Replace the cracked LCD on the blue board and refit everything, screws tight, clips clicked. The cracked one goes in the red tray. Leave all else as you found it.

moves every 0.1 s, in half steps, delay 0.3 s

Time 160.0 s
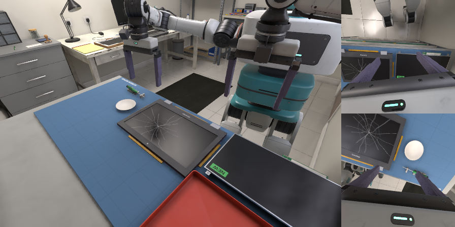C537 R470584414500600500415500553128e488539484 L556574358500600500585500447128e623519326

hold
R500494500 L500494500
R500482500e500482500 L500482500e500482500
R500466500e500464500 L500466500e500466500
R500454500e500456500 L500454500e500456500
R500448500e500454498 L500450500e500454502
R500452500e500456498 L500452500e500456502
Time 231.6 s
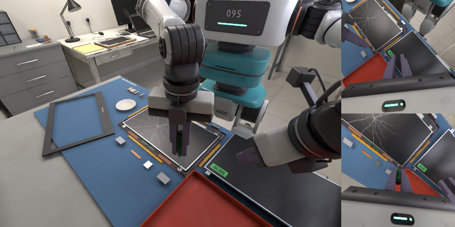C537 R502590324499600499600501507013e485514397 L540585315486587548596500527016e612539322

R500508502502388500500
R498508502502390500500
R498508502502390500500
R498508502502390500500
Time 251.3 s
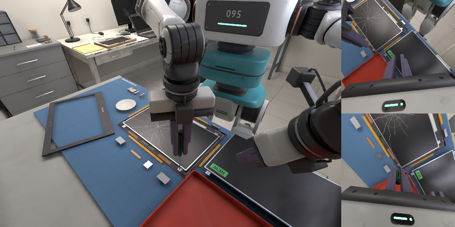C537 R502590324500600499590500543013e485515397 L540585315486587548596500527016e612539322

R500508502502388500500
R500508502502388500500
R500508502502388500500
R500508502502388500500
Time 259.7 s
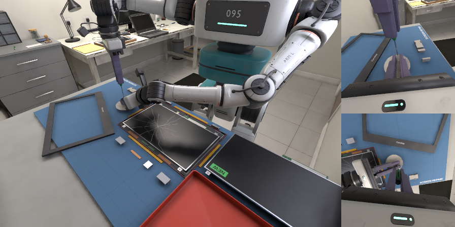C537 R445583412500600500456500590013e440517487 L444607412438550560569500572014e560568360

R500500500500546500500 L521478481
R500500500500588500500 L541460460
R500498498500606500500 L558460441500502500500
R504498497500604500500e500496500 L571472429498504498500
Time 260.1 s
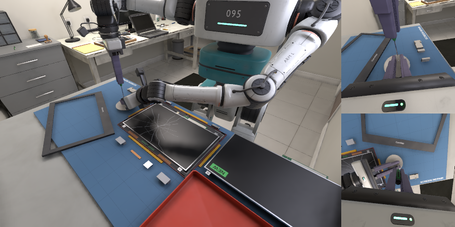C537 R445583412500600500469500595013e440517487 L445605411437550560569500572014e562567358

R526494486500574500500 L576482422498506498500
R552490470500544500500 L577486420498506498500
R575492457500530500500 L577488420497506496500
R588496449500526500500e496468430 L577490420497506496500
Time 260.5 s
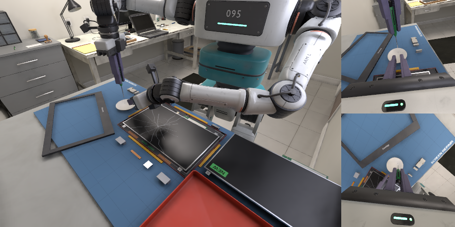C537 R447582410500600500538500592013e440516485 L460598396439552560570501571014e575566344

R595500446500526500500e500464419 L575490420497506496500
R595500446498526498500e506468416 L577490420497504496500
R595500446498526498500e511472411 L577488418497506496500
R595498446498526498500e519472406 L577488420495508495500
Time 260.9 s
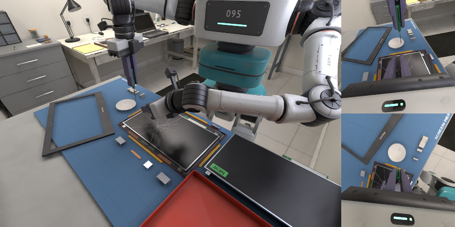C537 R465581400499600501557500582013e440510470 L477596379442554561573501569014e591564334

R595500446500528498500 L575490420493510493500
R593500444500528498500 L577488420491512493500
R593500444498526498500 L579488420487516492500
R593500446498526500500e550478410 L580488422484518490500
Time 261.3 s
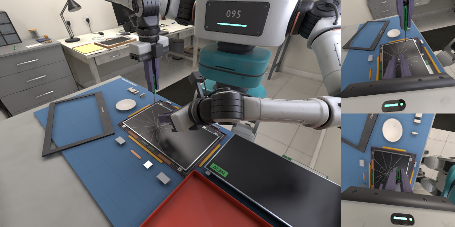C537 R486581388499600501572500569013e444503449 L494593361447559561576501565014e604560329

R593500446498526500500e558480411 L579486420482522488500
R593498446500526498500e563486416 L581486419480524489500
R595498446500526498500 L581486419478524489500
R595500446498526498500 L581488418478524487500
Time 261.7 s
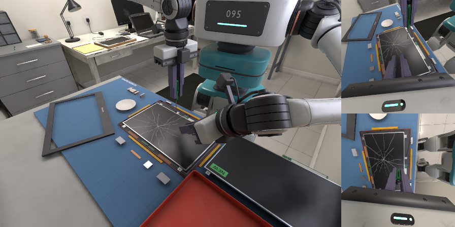C537 R507581376499600500584501553013e455499428 L511590343459569560584502554014e610552325

R593500446498526498500 L581486418478524487500
R586502449498526498500 L576486422478522487500
R558516465498524500500 L560490439482516490500
R528526484498520500500 L540494458489512494500
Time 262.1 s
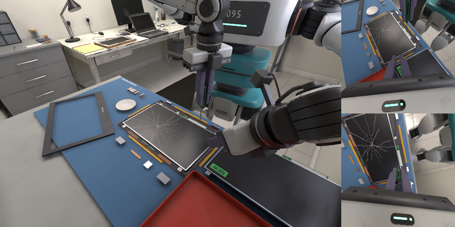C537 R527581364500600501593500536013e471498411 L529587326476580554593502538014e612543323

R507524495500514498500 L523496476493508495500
R502512498500508498500 L510498488
R500506500 L503500495498502498500
R500502500 L502500498
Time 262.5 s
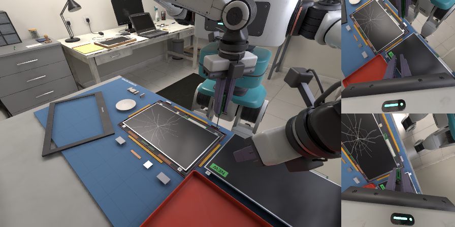C537 R536585359500600500598500521013e479500405 L539585315485586549596500529014e612539322

hold
R500500500
hold
hold
hold
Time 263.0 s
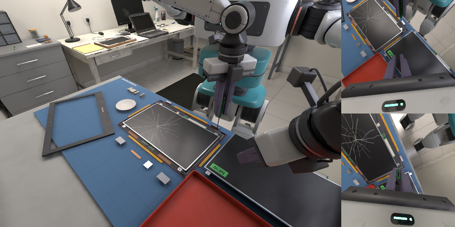C537 R536586359500600500598500520013e479500405 L540585315486587548596500528014e612538322

R500512500
R498522500
R498522500
R500516500500508500500
R500510500500548500500
R500504500500588500500e514476502
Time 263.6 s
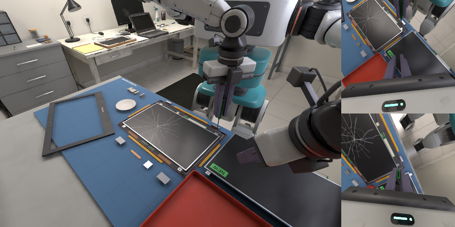C537 R536589359500600500598500520013e479502404 L540585315486587548596500528014e612538322

R500504500500606502500
R500504500500612502500
R500504500500612500500
R498504500500612500500
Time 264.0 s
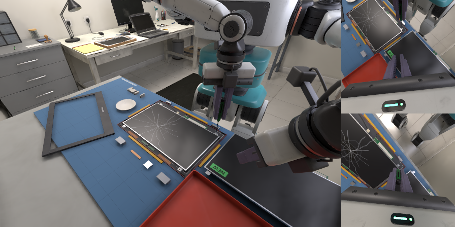C537 R536590359500600500597500476013e481498404 L540585315486587548596500528014e612538322

R500504500500612500500 L500500498
R500504500500612502500
R500504500500612502500
R500504500500606500500
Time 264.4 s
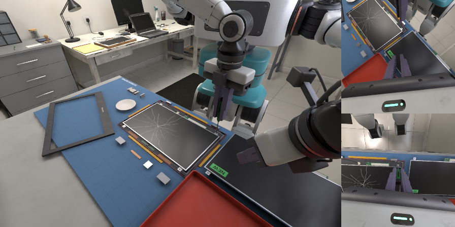C537 R536590359501600500547500412013e484493405 L540585315486587548596500528014e612538322

R500504500500568500500
hold
hold
R498504500500502500500
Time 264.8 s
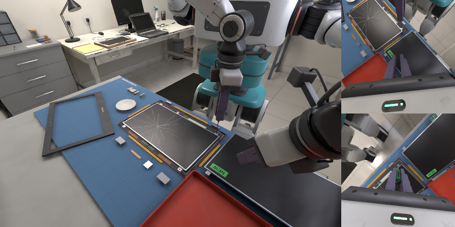C537 R536590359500600500473500404013e489487406 L540585315486587548596500528014e612538322

hold
R498510500
R500514502500494500500
R500514502500456500500
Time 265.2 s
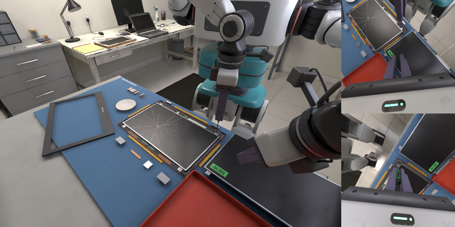C537 R536590359500600500468500405013e489487406 L540585315486587548596500528014e612538322

R500514502500414500500
R498514500500396500500
R498514500500392500500
R498514500500390500500
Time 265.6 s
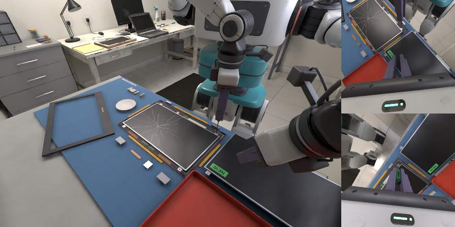C537 R536590359500600500490500401013e487489406 L540585315486587548596500528014e612538322

R498514500500390500500
R498514500500390500500e485528494
R498514500500390500500
R498514500500390500500
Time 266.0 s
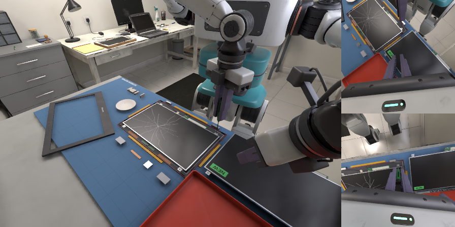C537 R536590359500600500564500423013e482496405 L540585315486587548596500528014e612538322

R498514500500390500500
R498514500500390500500
R498514500500392500500
R498514500500392500500
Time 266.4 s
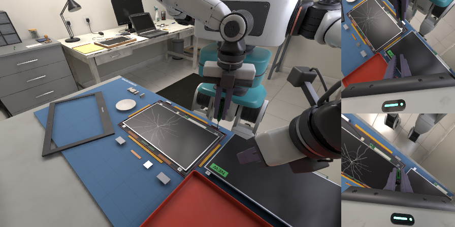C537 R536590359500600500600500494013e479501404 L540585315486587548596500528014e612538322

R498514500500390500500
R498514500500390500500e495518497
R498514500500392500500e495518497
R498514500500392500500
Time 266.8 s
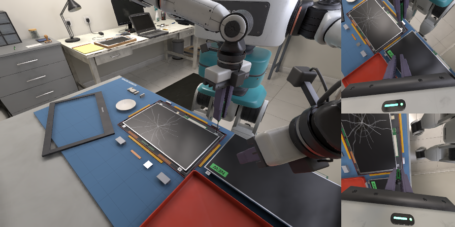C537 R536590360500600500573500568013e477506403 L540585315486587548596500528014e612538322

R498514500500390500500
R498514500500390500500
R500514500500392500500
R500516500500392502500
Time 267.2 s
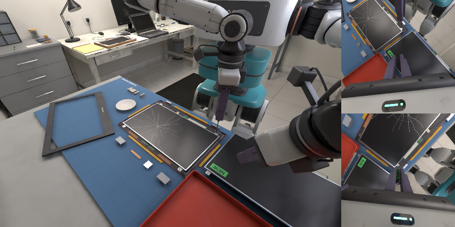C537 R536590360500600500491500600013e476509403 L540585315486587548596500528014e612538322

R500516500500390500500
R498516500500390500500
R498516500500392500500
R498516500500392500500e500512498
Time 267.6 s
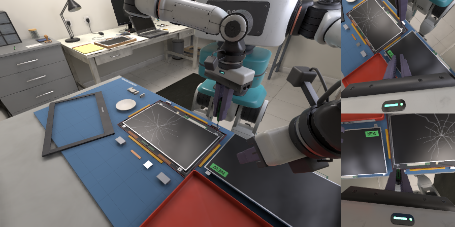C537 R536590360499600500429500570013e475513402 L540585315486587548596500528014e612538322

R498516500502390500500
R500516500502390500500
R500516500500398500500
R500516500500436500500
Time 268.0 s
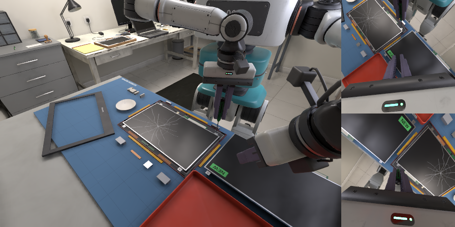C537 R536590360500600500400500497013e475515402 L540585315486587548596500528014e612538322

hold
hold
hold
R498502500
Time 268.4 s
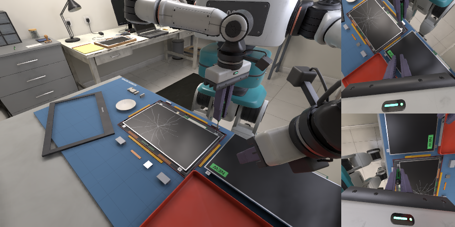C537 R536590359500600500418500443013e475516402 L540585315486587548596500528014e612538322

R500492500500506500500
R500490498500544500500
R500492500500584500500
R500498500500602500500
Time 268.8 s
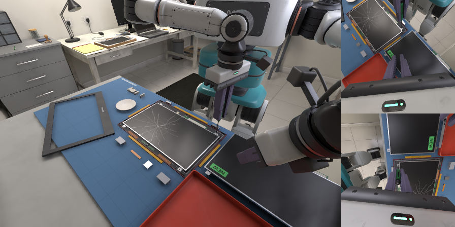C537 R536590359500600500418500443013e475516402 L540585315486587548596500528014e612538322

R500500500500606500500e502484502
R500500500500608500500
R500500500500608500500
R500500500500606500500
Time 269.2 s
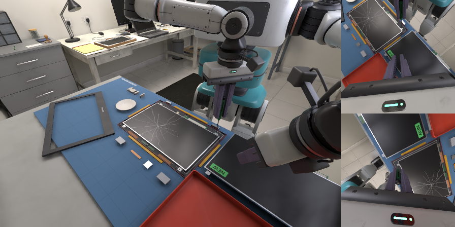C537 R536589359500600500400500501013e475513402 L540585315486587548596500528014e612538322

R500500500500606500500e503482504
R500502500500608500500
R500500500500608500500
R500500500500608500500
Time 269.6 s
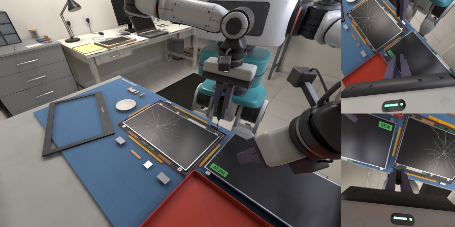C537 R536589359500600500431499573013e476510403 L540585315486587548596500528014e612538322

R500500500498606500500
R500500500498606500500e507476503
R500500500500608500500
R500500500500608500500
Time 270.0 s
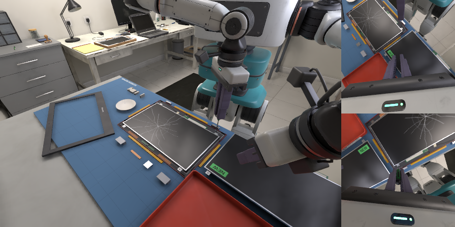C537 R536589359500600500506500600013e477507403 L540585315486587548596500528014e612538322

R500500500500606500500
R500500500500606500500
R500500500500608500500e513472506
R500500500500608500500
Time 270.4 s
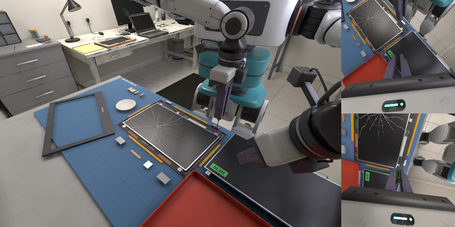C537 R536589359500600500576500565013e479502404 L540585315486587548596500528014e612538322

R500500500500606500500
R500500500500606500500
R500500500500608500500
R500500502500608500500
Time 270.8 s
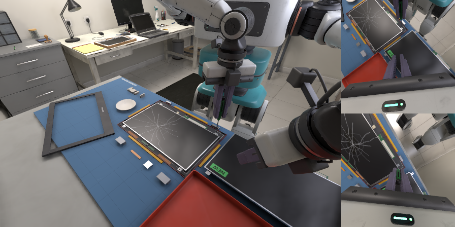C537 R536589359500600501599500490013e482497405 L540585315486587548596500528014e612538322

R500500500500606500500
R500500500500606502500
R500500500500608502500
R500500500500608500500e533464507
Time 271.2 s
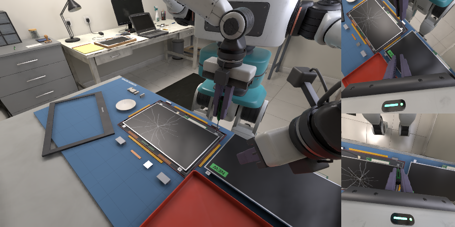C537 R536589359500600500561500421013e485491406 L540585315486587548596500528014e612538322

R500500500500598500500
R500498500500562500500
hold
R500500500
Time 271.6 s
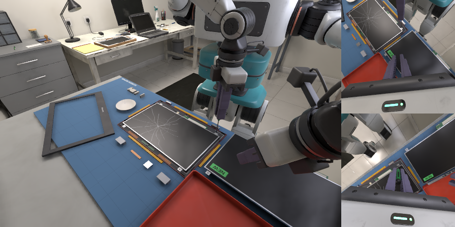C537 R536589359500600500485500401013e492484407 L540585315486587548596500528014e612538322

hold
R500502500
R500508502
R502514502500492500500
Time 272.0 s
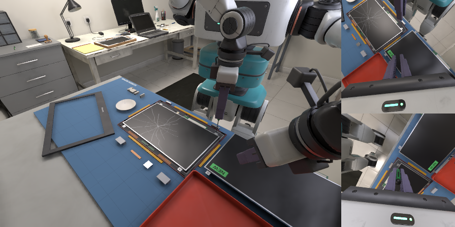C537 R536589359500600500468500405013e493483408 L540585315486587548596500528014e612538322

R502510500500456500500
R502508500500416500500
R500508500500396498500
R500508500500392498500
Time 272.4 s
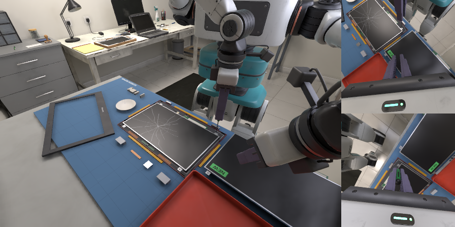C537 R536590360499600500481500402013e492485407 L540585315486587548596500528014e612538322

R500508500500392498500
R500508500502392498500
R500508500502392498500
R500508500500394498500
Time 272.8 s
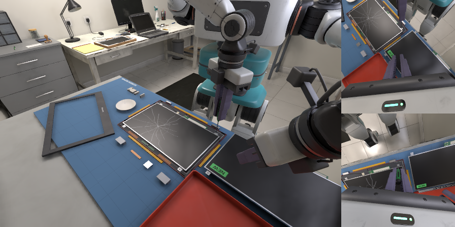C537 R536590359499600500556500417013e486491405 L540585315486587548596500528014e612538322

R500508502500394498500
R500508500502392500500
R500508500502392500500
R500508502502392500500
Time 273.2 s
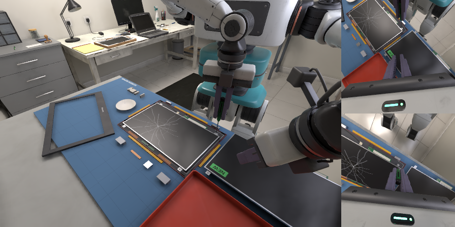C537 R536590359500600499598500482013e481497404 L540585315486587548596500528014e612538322

R500508502500392498500
R500508502500392498500e490522497
R500508500502392500500
R500508500502392500500
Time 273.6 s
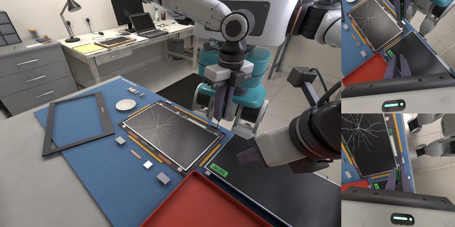C537 R536590359499600499581501558013e479503404 L540585315486587548596500528014e612538322

R498508500502392500500
R498508500500392500500
R498508500500392500500
R498508500500392500500
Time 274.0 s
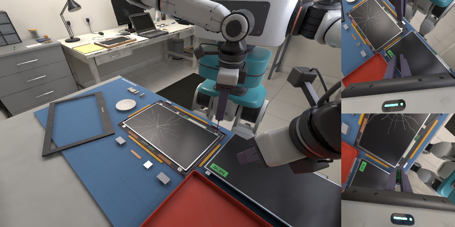C537 R536590359500600500514500599013e477507403 L540585315486587548596500528014e612538322

R498508500500392500500
R498508500500392500500e498512498
R498508500500394500500
R498508498500394500500
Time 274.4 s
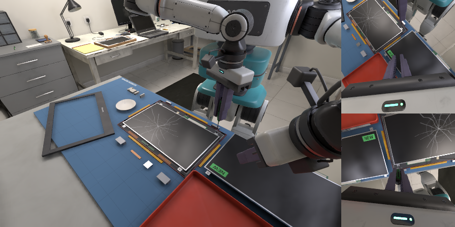C537 R536590360500600500439500579013e476511403 L540585315486587548596500528014e612538322

R500508498500392500500
R500508498500392500500
R500508500498392500500
R500506500498400500500
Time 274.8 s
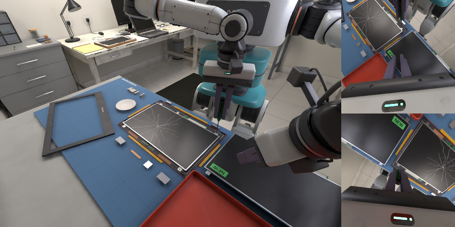C537 R536590360500600500401500511013e475514402 L540585315486587548596500528014e612538322

R500500498500436500500
R500494498500484500500
R500492500500542500500
R500494500500588500500e501480504
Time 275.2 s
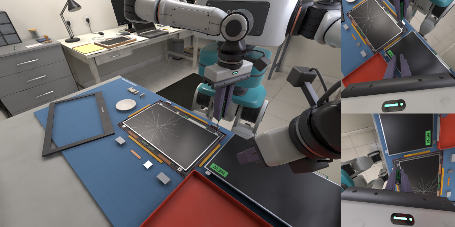C537 R536590360500600500415500447013e475516402 L540585315486587548596500528014e612538322

R500500500500606500500
R500500500500610500500
R500500500500612500500
R500500500500610500500
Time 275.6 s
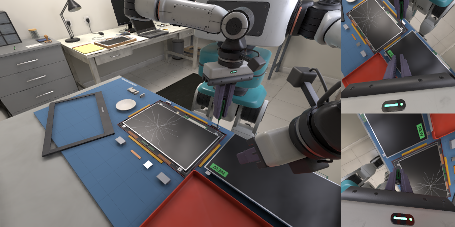C537 R536589359500600500400500497013e475513402 L540585315486587548596500528014e612538322

R500500500500610500500
R500500500500612500500e505478503
R500500500500612500500
R500500500498610500500
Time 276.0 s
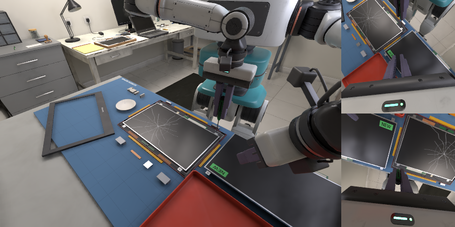C537 R536589360500600500431499572013e476510403 L540585315486587548596500528014e612538322

R500500500498610500500
R500500500500610500500
R500500500500612500500
R500500498500612500500e509474505
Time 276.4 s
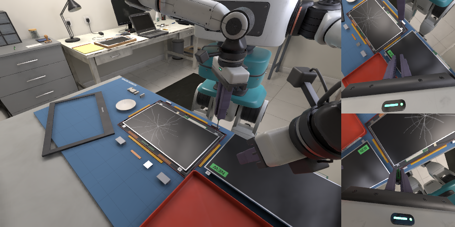C537 R536589359499600500508500600013e477506403 L540585315486587548596500528014e612538322

R500500500500610498500
R500498500500610500500
R500500500500612500500
R500500500500612500500
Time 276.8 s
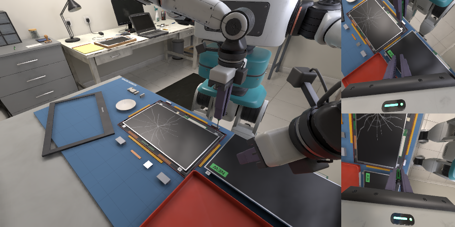C537 R536589359500600500579500561013e479501404 L540585315486587548596500528014e612538322

R500500500500610500500
R500500502500610502500e521468505
R500500500500610500500
R500500500500610500500
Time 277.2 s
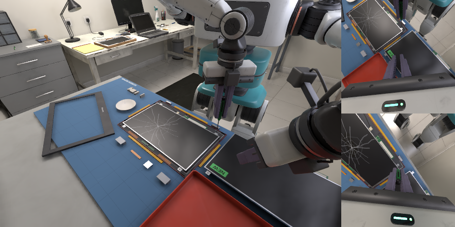C537 R536589359500600500598500482013e482496405 L540585315486587548596500528014e612538322

R500500500500612500500
R500500500500612500500
R500498500500610500500
R500498500500610500500
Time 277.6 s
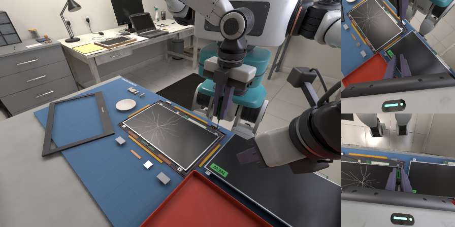C537 R536589359500600500552500415013e486490406 L540585315486587548596500528014e612538322

R500500500500610500500e540466508
R500500500500604500500
R500500500500564500500
R500500500502522500500
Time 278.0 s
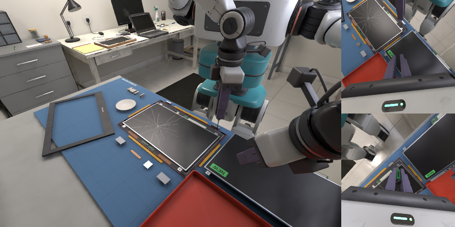C537 R536589359500600500472500404013e493483408 L540585315486587548596500528014e612538322

hold
R500500500500500500500
hold
hold
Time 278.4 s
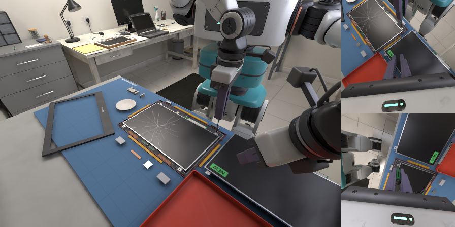C537 R536589359500600501446500416013e496481408 L540585315486587548596500528014e612538322

R500508500
R500514500500492500500
R500510502500454500500
R500506500500412500500
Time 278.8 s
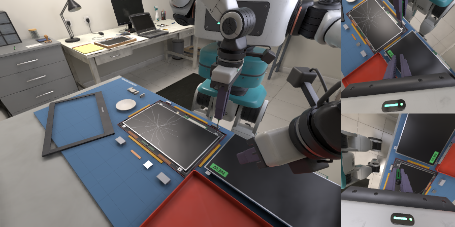C537 R536590359500600500446500416013e497481408 L540585315486587548596500528014e612538322

R500506500500392500500
R498506500500390500500
R498506500500390498500
R498506500502388500500
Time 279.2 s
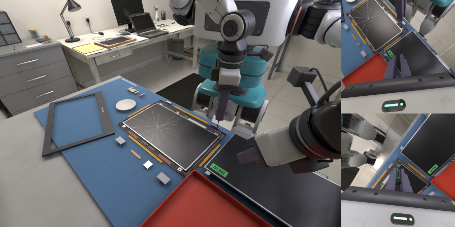C537 R536590359499600500497500400013e492485407 L540585315486587548596500528014e612538322

R500506500502388500500
R500506500500388500500
R500506502500388498500
R498506500500388498500
